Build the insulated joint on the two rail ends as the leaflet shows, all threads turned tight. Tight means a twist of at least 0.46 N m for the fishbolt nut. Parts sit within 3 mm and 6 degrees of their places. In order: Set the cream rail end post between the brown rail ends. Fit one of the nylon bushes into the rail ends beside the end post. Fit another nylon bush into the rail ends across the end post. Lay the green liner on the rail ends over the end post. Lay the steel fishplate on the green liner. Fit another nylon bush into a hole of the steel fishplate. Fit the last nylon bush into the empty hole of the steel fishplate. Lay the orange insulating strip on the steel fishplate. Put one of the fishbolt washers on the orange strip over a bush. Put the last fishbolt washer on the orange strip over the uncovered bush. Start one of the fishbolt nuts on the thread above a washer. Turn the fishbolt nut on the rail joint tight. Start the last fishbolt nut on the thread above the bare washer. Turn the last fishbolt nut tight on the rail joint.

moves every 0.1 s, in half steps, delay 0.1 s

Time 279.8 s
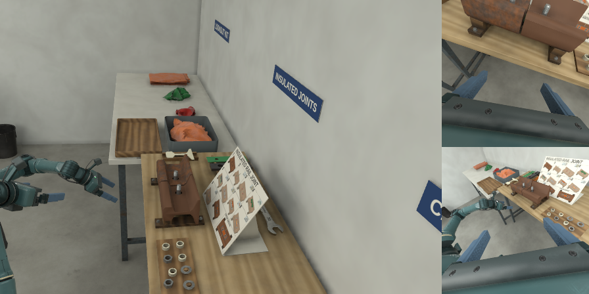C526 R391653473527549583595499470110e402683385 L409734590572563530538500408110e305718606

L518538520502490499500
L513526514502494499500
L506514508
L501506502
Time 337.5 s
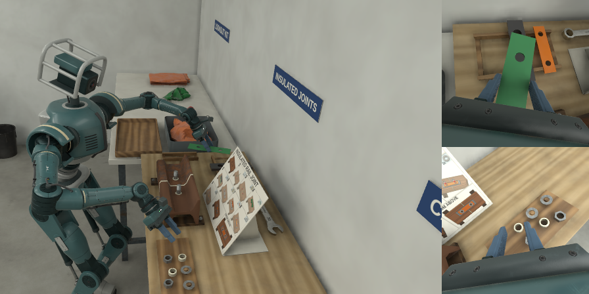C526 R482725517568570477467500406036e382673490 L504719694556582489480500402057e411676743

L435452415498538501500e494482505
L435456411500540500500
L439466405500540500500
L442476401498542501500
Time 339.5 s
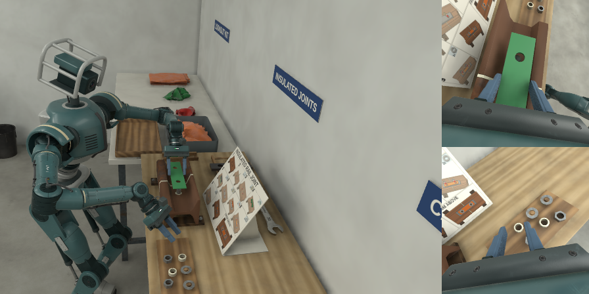C526 R482725517568570477467500406036e382673490 L473715610512582444403499477057e443686710

hold
L502500499
L504504498
L504510498500502500500
L505514498
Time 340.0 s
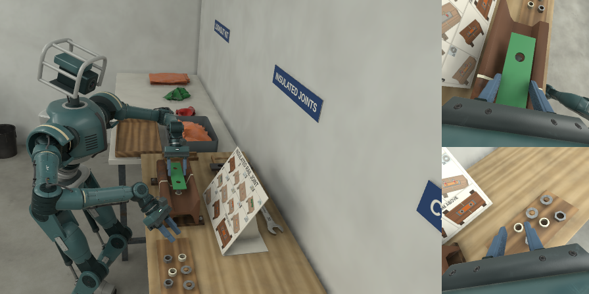C526 R482725516568570477467500406036e382673490 L473716609512582444403499477057e443686709

L505516498
L504518498499500498500
L500520500
L500520500
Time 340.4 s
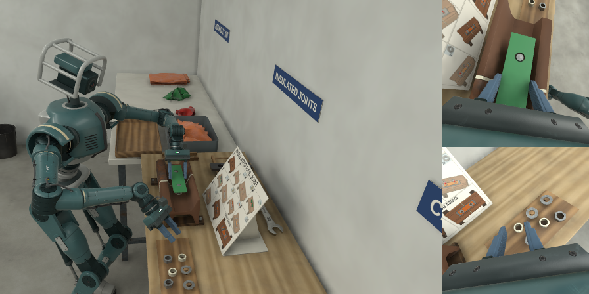C526 R482725516568570477467500406036e382673490 L474720609513582444403500478057e443688709

L500516500
L500510500
hold
hold
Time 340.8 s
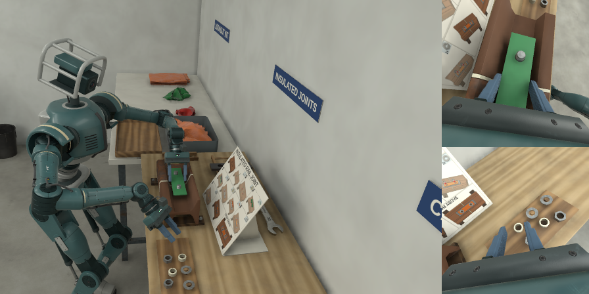C526 R482725517568570477467500406036e382673490 L474723609513582444403500478057e442689709

hold
L500500500500500500510
L500500500500500500504
hold
hold
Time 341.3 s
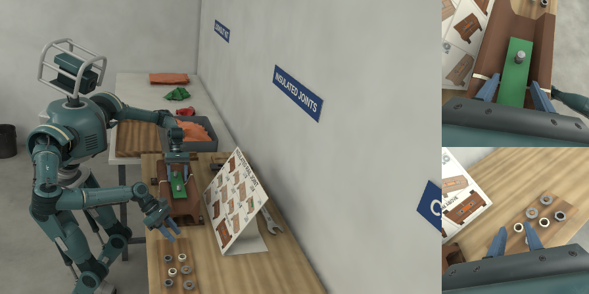C526 R482725517568570477467500406036e382673490 L474723609513582444403500478061e442689709

hold
hold
L500484500
L501464502
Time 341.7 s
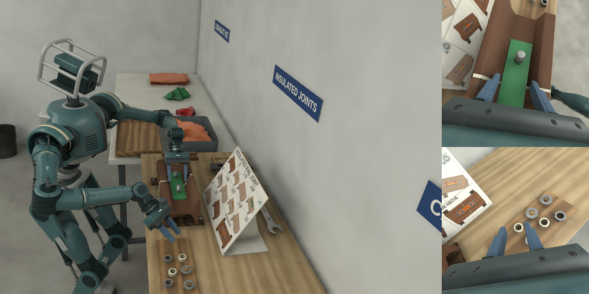C526 R482725517568570477467500406036e382673490 L474722609512582444403499478061e442689709

L506444504500496500500
L513436509501492502500
L532446521500484500500
L548464533500476500511
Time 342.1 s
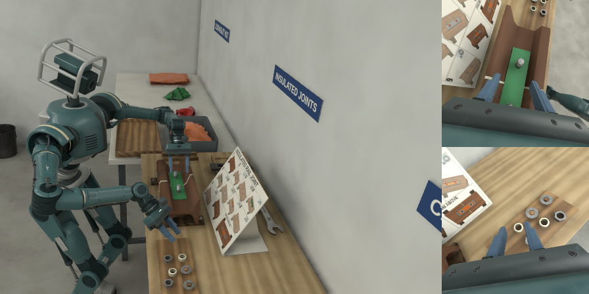C526 R482725516568570477467500406036e382673490 L477709611516582445404499471061e444683709

L562484544500468500500
L570494552500464500500
L571500555500462500500
L570502558500462500500
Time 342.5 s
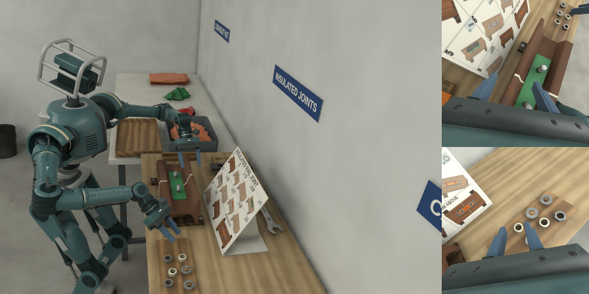C526 R482725517568570477467500406036e382673490 L492707622529582451415499448072e442681713

L570506561500464500500
L566512562500464500500
L562518564502462499500
L561522567502462499500e492496512
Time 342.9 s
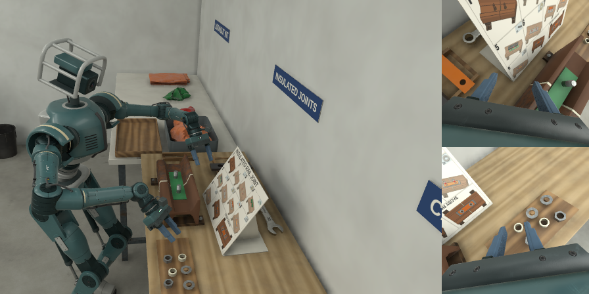C526 R482725517568570477467500406036e382673490 L506709636542582461433499426072e440681716

L559522567500462500500
L558522570499462498500
L555524572500464500500
L553524573500464500500
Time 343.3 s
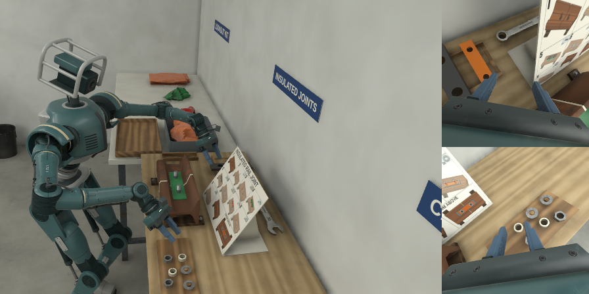C526 R482725517568570477467500406036e382672490 L518714651551582474456499410072e439681718

L549522574502462499500
L548524575502462499500
L544524577500462500500
L541524576500464500500
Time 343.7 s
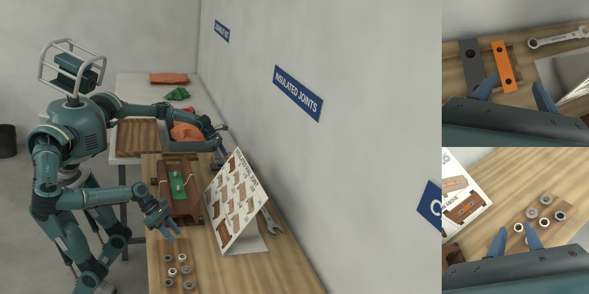C526 R482725517568570477467500406036e382672490 L529720668556582490483500402072e439682718

L539522577500464500500
L537522576500462500500
L531524574501464497500
L525526565502468499500
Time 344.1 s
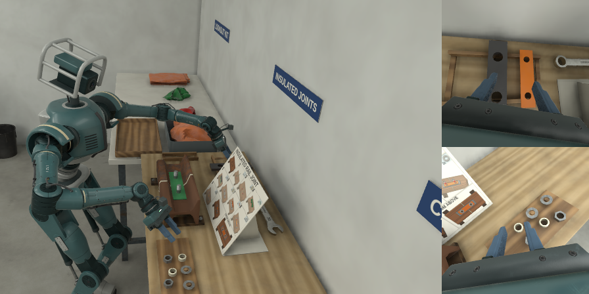C526 R482725517568570477467500406036e382672490 L536725684557582505510500400072e439684717

L518526549500476500500
L511522530500486500500
L507516515500492500500
L502508504
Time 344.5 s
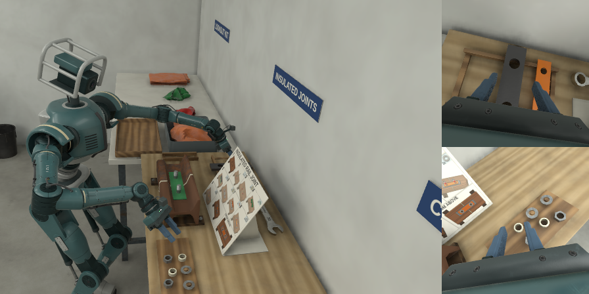C526 R482725517568570477467500406036e382672490 L539729692556582513523500403072e440685715

L500504500
hold
hold
hold
L500508500
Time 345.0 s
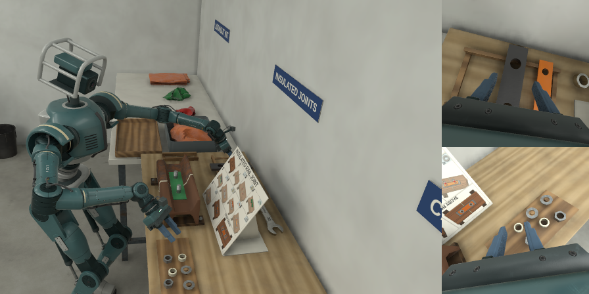C526 R482725517568570477467500406036e382672490 L539730692556582513523500403072e440685715

L498520501
L499534503
L499542503
L499542503
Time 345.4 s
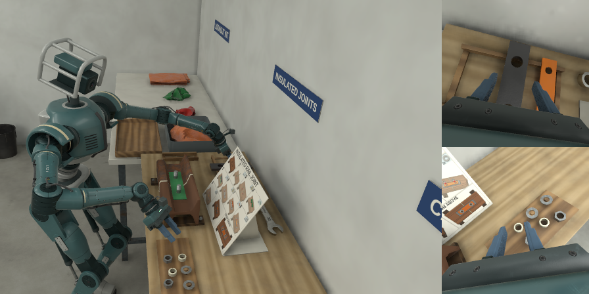C526 R482725517568570477467500406036e382672490 L539736693556582513523500403072e440688715

L501536502
L500526500
L499514498
L500506500
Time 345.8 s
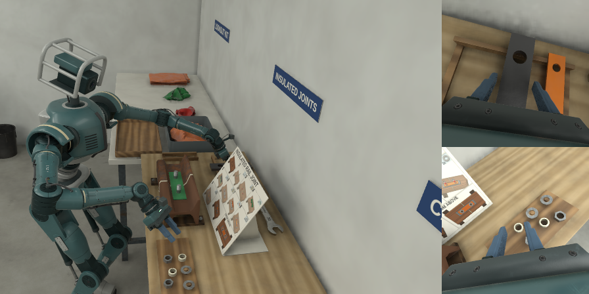C526 R482725517568570477467500406036e382672490 L539742693556582513523500403072e439690714

hold
hold
L498500501500500500473
hold
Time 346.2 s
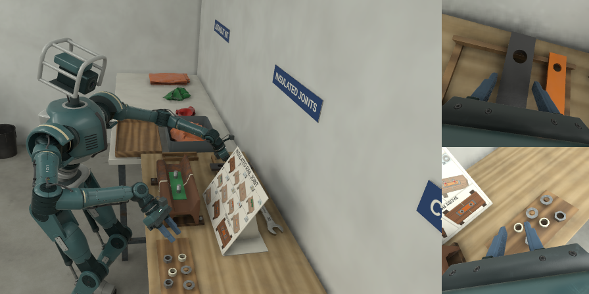C526 R482725517568570477467500406036e382672490 L539743693556582513523500403069e439690714

hold
hold
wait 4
L501490502
L498478501
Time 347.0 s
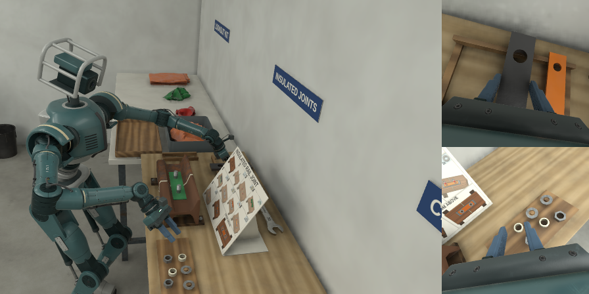C526 R482725516568570477467500406036e382672490 L539743693556582513523500403058e439690714

L490456498502504499500
L477432493501510497500
L455422483498520496500e470466555
L432420481498526496500
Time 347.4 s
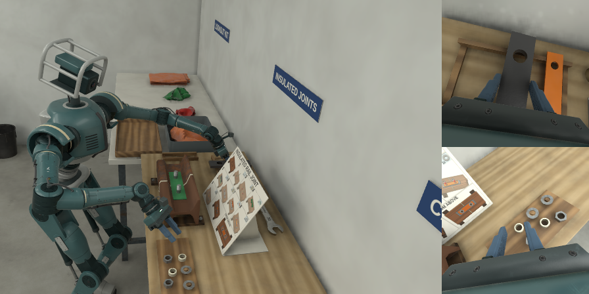C526 R483725517568570477467500406036e382673490 L535735692556582510518501402058e436686721

L420428475501532497500
L419432467501536497500
L422438459499538498500
L426438454498536496500
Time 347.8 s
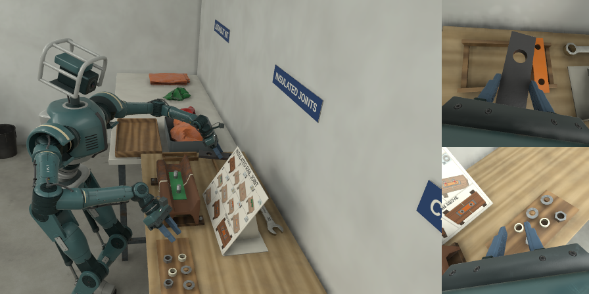C526 R483725517568570477467500406036e382673490 L518723686556583496493500400058e426680733

L430436448498536496500
L430438444498538496500
L433440440498538496500
L436444437499536498500
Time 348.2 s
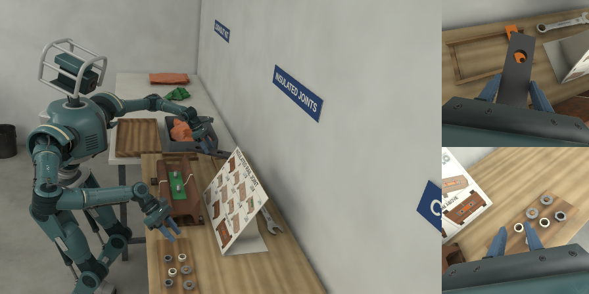C526 R483725517568570477467500406036e382673490 L504713675553583480466500406058e420677738

L441452433498536496500
L443462427498536496500
L445474424498536496500
L449480422498538496500
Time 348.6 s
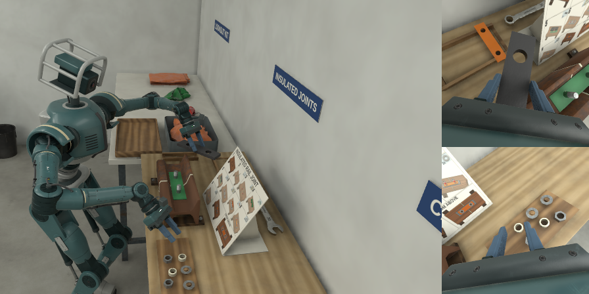C526 R483725517568570477467500406036e382673490 L491706661546583467442500419058e422676737

L453486421499538498500e526502479
L455490417499536498500e533502472
L459492415499536498500e539504465
L463494414498536501500e544510456
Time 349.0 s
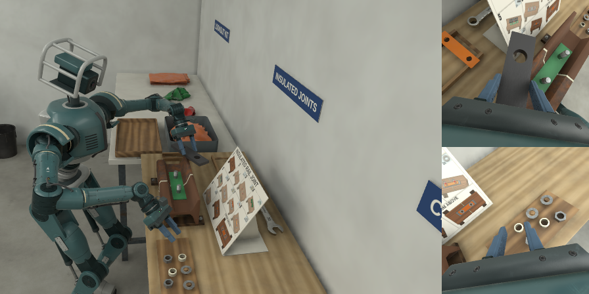C526 R483725517568570477467500406036e382673490 L482705643535582455422500438058e429678730

L467494409497536499500e547512448
L471494408497534499500e547510443
L478496409499534498500e546510437
L484498413499532498500e543508434
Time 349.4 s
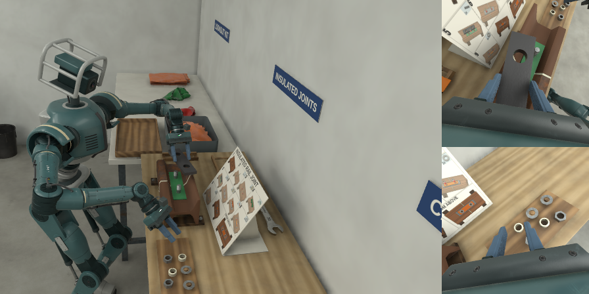C526 R483725517568570477467500406036e382672490 L475706623521582447408499461058e440680717

L489508432497524499500e530508449
L493518457497514499500
L498524481
L498522496498502501500
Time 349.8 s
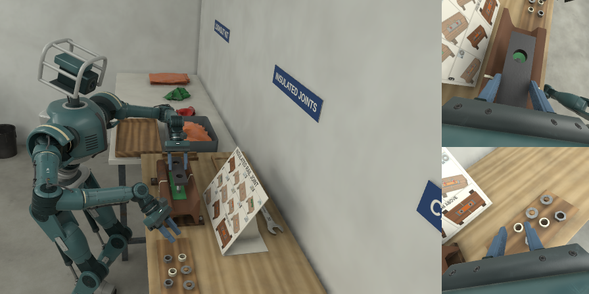C526 R483725516568570477467500406036e382673490 L474710609513582445403500477058e444683709

L497512503
L500502504
hold
hold
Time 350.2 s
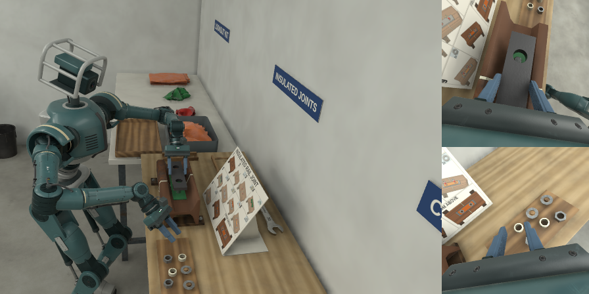C526 R483725517568570477467500406036e382673490 L474714609512582444403499477058e444685709

hold
hold
hold
L496490502
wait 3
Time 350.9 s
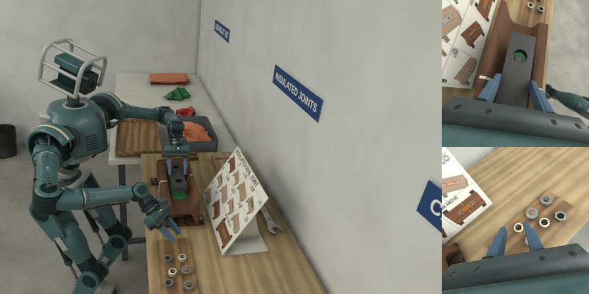C526 R483725516568570477467500406036e382673490 L473714609512582444403499477058e444684709

L498494501
L500496500497500499500
L500502500
L501506502
L499512503499498498500
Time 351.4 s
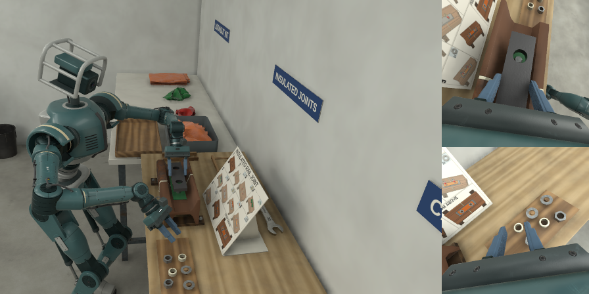C526 R483725516568570477467500406036e382673490 L474716609512582444403499477058e443686709

L499516503
L496518502
L498514501
L498506501
